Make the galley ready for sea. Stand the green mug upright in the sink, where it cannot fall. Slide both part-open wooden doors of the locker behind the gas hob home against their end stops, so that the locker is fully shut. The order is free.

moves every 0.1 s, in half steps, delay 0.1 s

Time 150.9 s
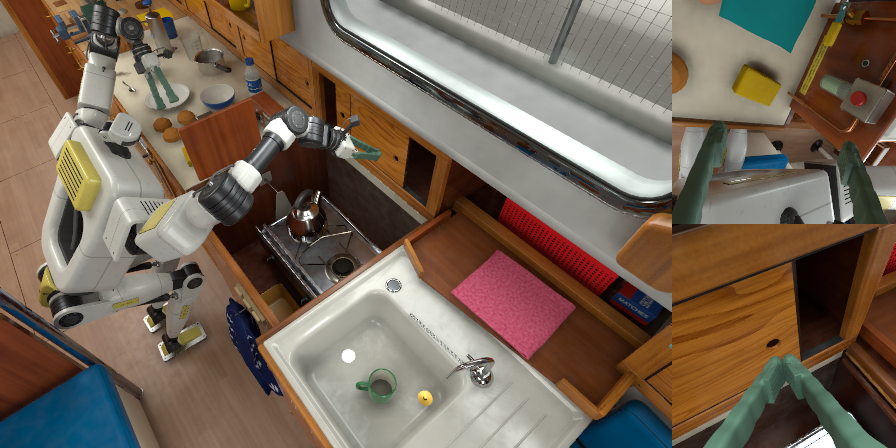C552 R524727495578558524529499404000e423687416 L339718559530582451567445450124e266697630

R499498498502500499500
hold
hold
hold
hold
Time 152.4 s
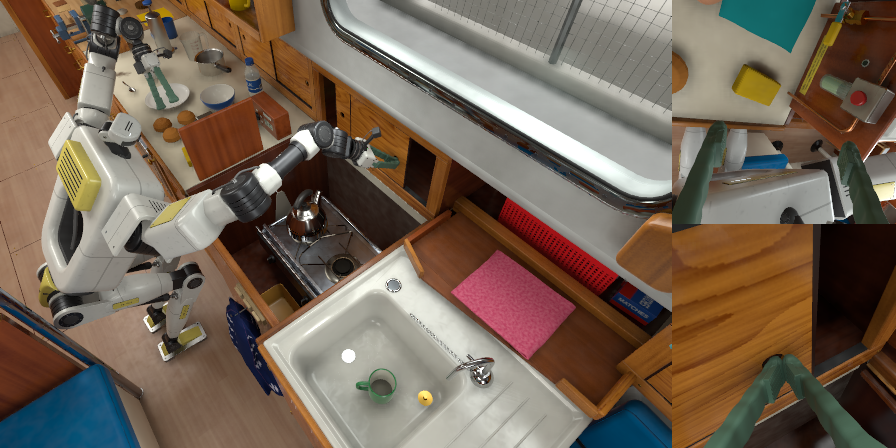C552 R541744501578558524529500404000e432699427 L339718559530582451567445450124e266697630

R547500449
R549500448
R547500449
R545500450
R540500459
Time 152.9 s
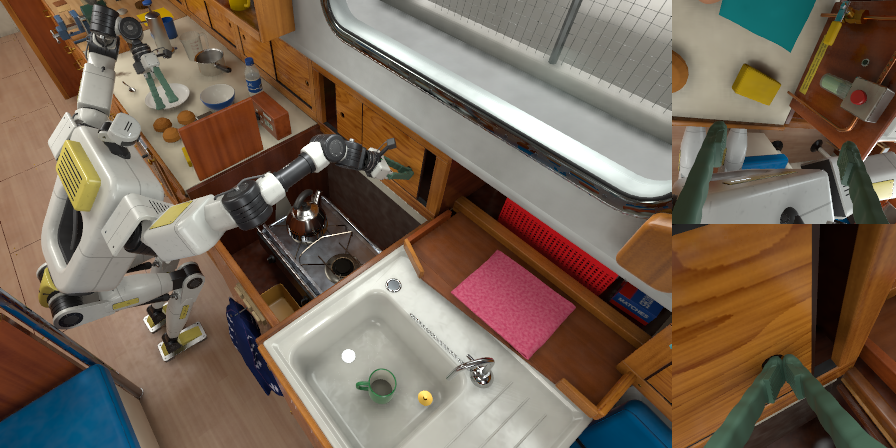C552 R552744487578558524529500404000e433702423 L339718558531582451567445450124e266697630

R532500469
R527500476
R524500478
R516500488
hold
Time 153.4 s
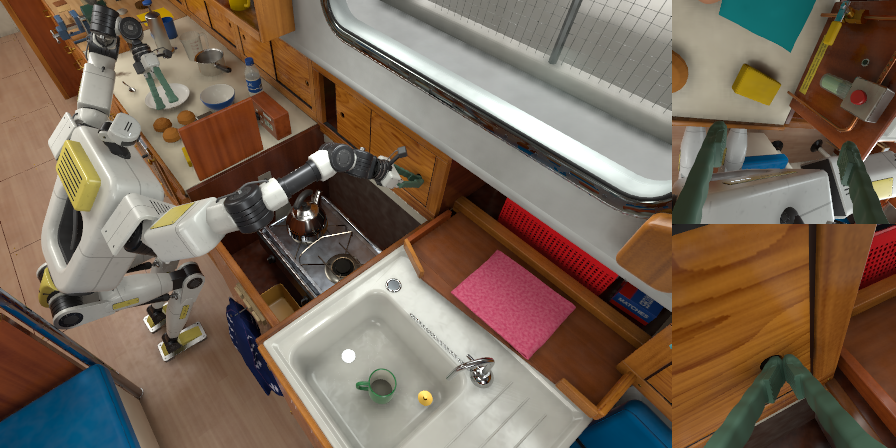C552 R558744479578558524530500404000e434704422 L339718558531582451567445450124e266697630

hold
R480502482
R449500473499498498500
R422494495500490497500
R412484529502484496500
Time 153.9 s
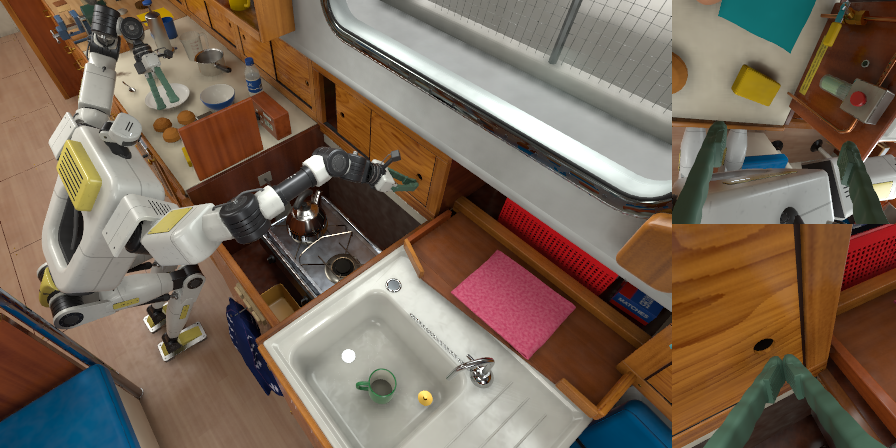C552 R548743476578556526532499405000e431702408 L339718558530582451567445450124e266697630

R415484556504478495500
R423486571504474495500
R426488578505472496500
R426484583505470496500
R430486585506468495500
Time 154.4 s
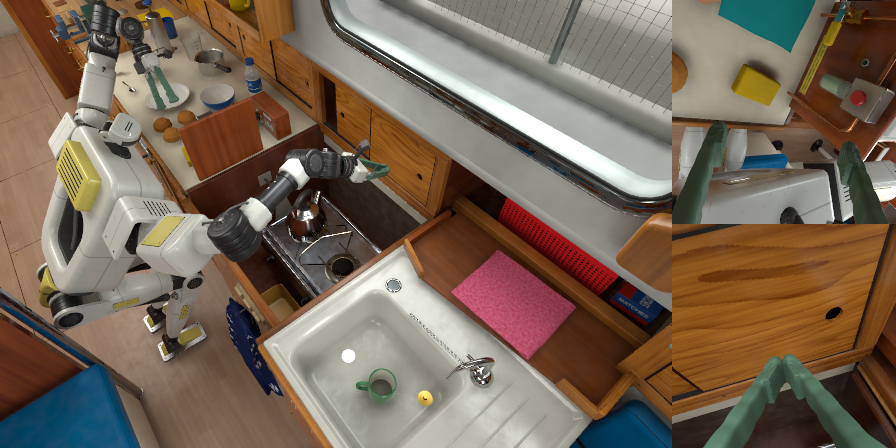C552 R529740493574552544551500414000e427702399 L339718558530582451567445450124e266697630

R434488587506468495500
R436492588506468495500
R436490588506466495500
R436490588506466495500
R436488588508468494500e511514512
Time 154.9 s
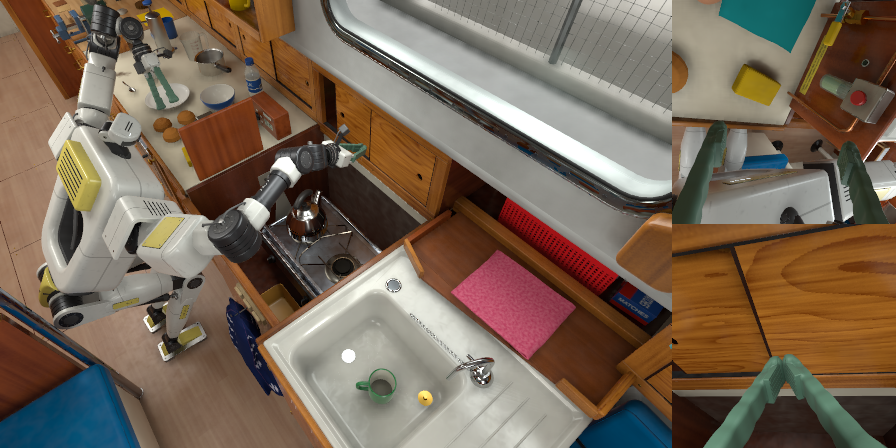C552 R509736519558545568576501435000e428703399 L339718558530582451567445450124e266697630

R434490587508468494500
R438490584506468495500
R436490586506466495500
R436490586506468495500
R443490575506472495500
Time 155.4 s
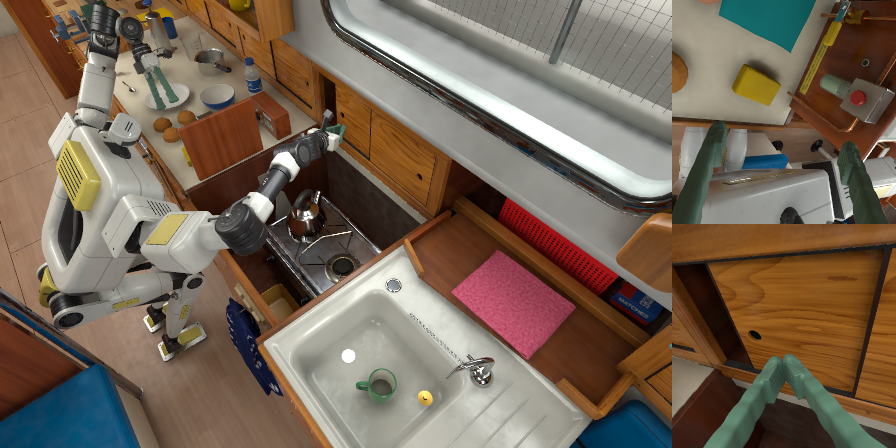C552 R493734540539538584591501457000e431704405 L339718559530582451567445450124e266697630

R452490564506476495500
R471496535504484499500
R491500511503494500500
R500500500
hold
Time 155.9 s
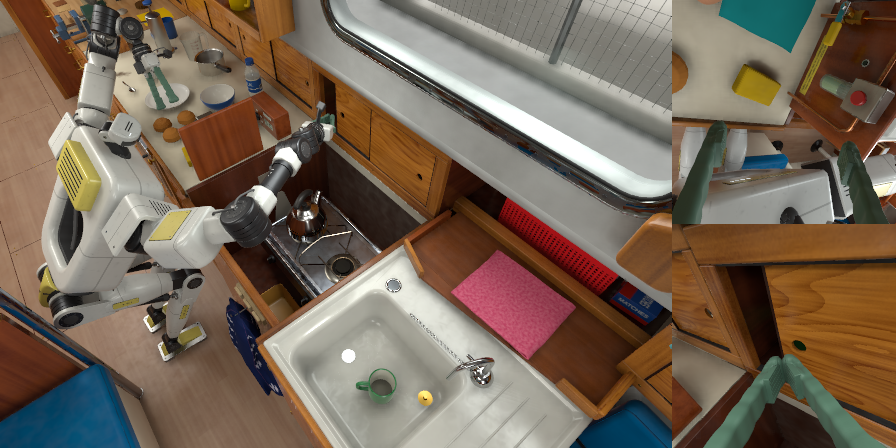C552 R485732551527534590596500471000e432705411 L339718559530582451567445450124e266697630

R501504502
R507520520
R515538538
R520550552
R523548550
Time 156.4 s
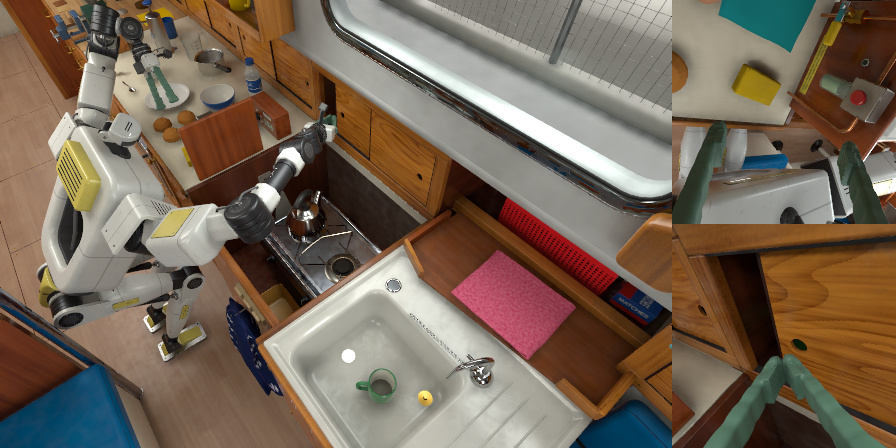C552 R487738557527535590596500471000e434707416 L339718558530582451567445450124e266697630

R524532540
R524518530
R525508524
R521504522
R496500532
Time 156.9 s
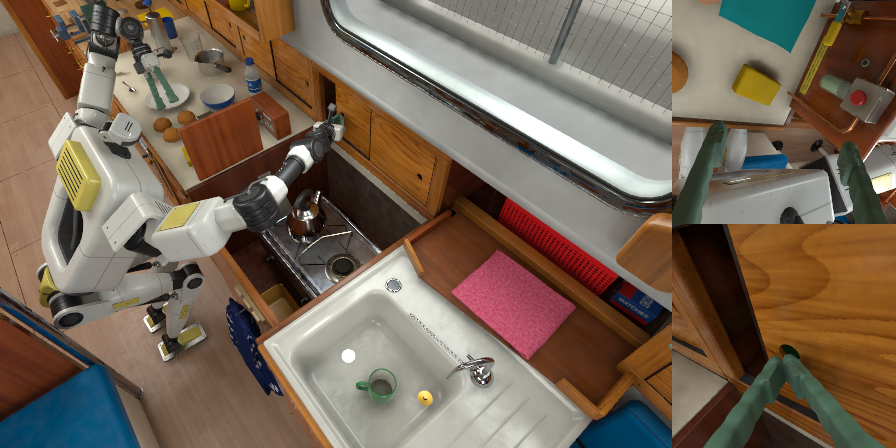C552 R493744566527534590596500471000e437710428 L339718559530582451567445450124e266697630

R478500545
R467502561
R469502559
R476502549
R484502539e503514528
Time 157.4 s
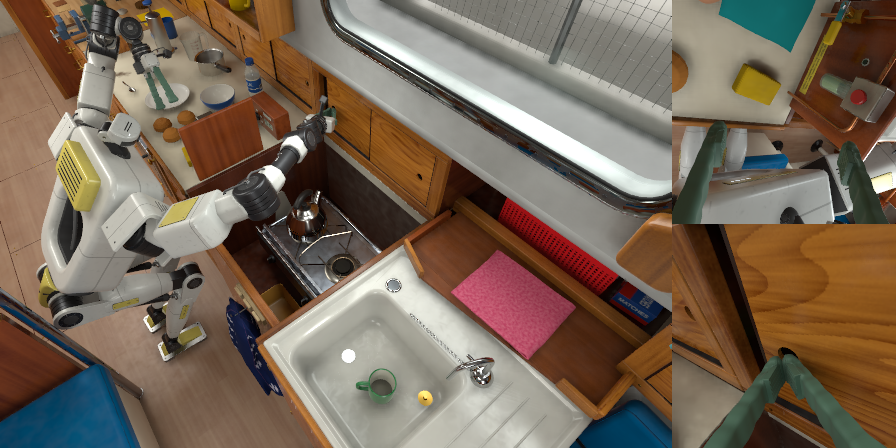C552 R485744578527534590596500471000e436709437 L339718558530582451567445450124e266697630

R487502534e511536522
R489502530e514548519
R498502518e509534513
R502506513
hold
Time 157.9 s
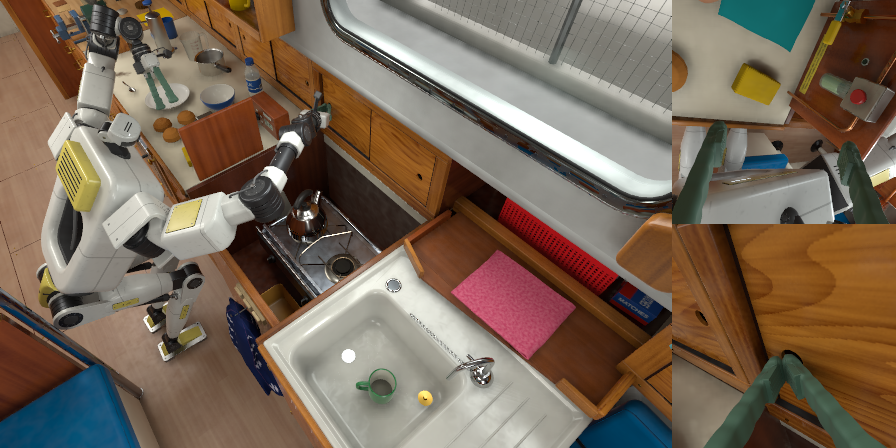C552 R481744583528534590596500471000e438716441 L339718558530582451567445450124e266697630

hold
R482506481500500500510
R461506452500500500524
R458494422
R467488403498500501540 L498498497
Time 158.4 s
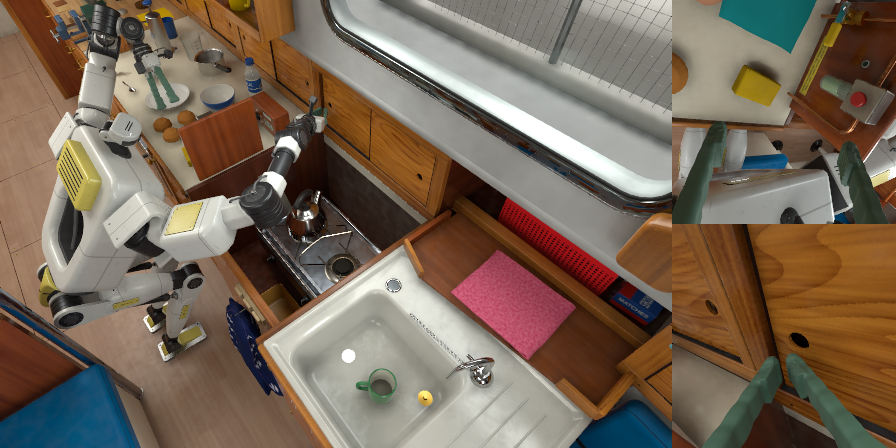C552 R475745577528534590596500470013e438716435 L339718559530582451567445450124e266697630

R475488397497504502538
R478490398494510502540
R477488396494512502540
R477486396492514503540
R481490402492514503540
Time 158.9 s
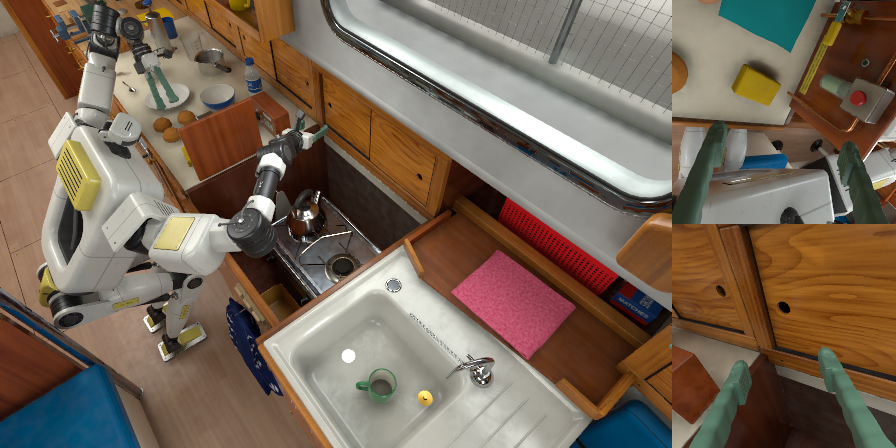C552 R469741549535537586593500463084e435714409 L339718559530582451567445450124e266697630

R484492420494512502533e480500441
R490496453e489506468
R497500485497502502500
hold
hold
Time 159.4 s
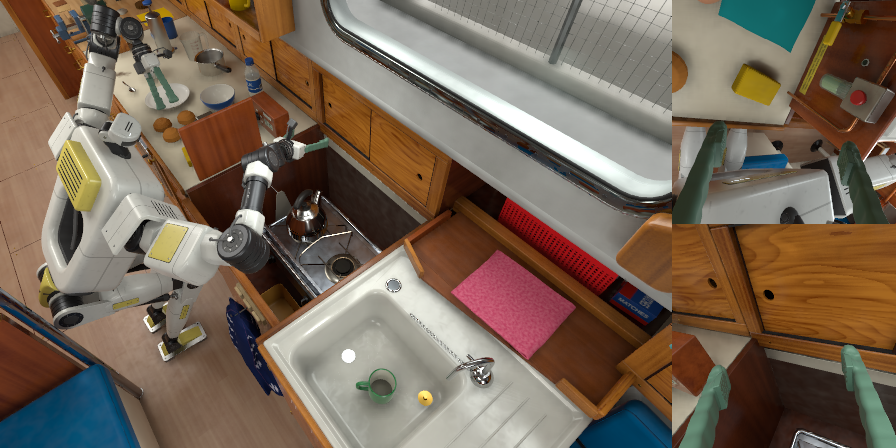C552 R466740535540541582590500456124e431713396 L339718558530582451567445450124e266697630

hold
R500500497
hold
R500500500
hold
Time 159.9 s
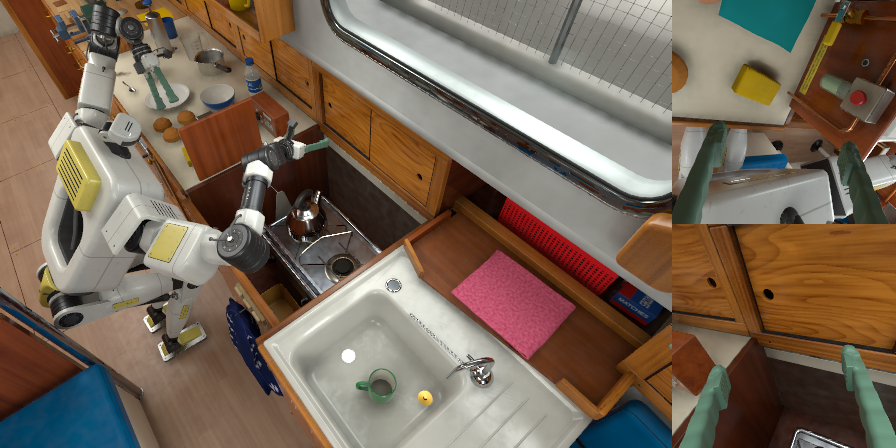C552 R466740535540541582590500456124e431713396 L339718558530582451567445450124e266697630

hold
hold
hold
hold
hold
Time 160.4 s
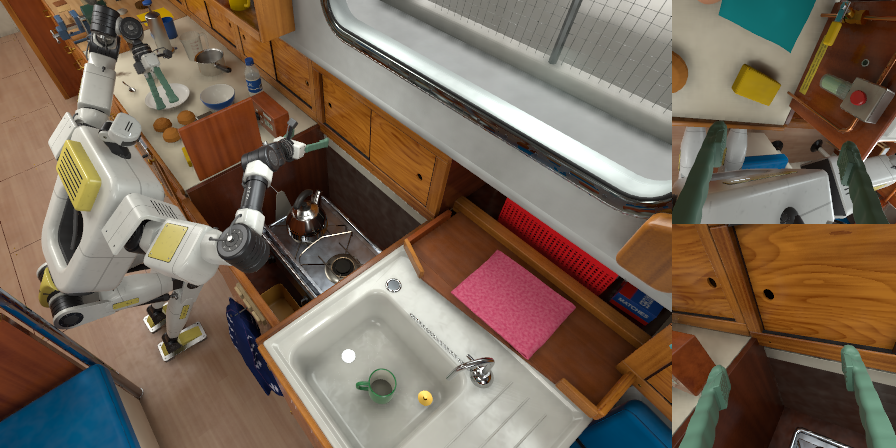C552 R466740535540541582590500456124e431713396 L339718558530582451567445450124e266697630

hold
hold
hold
hold
hold
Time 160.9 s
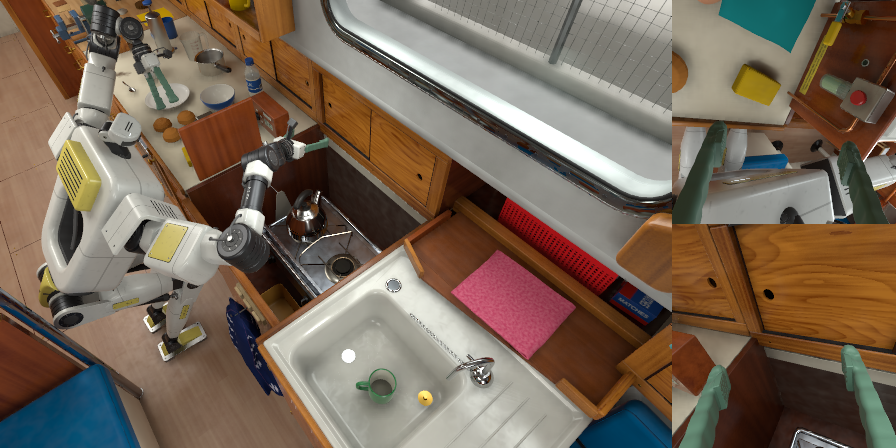C552 R466740535540541582590500456124e431713396 L339718558530582451567445450124e266697630

done
